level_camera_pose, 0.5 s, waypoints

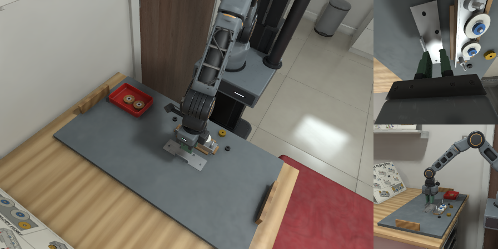R 86 648 428, 0 100 0, 53 0 85, 20. Camera 726, 9 78 62, 99 -12 0
R521662357500600500553500585020

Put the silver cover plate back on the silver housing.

R516667352500600499553501585020
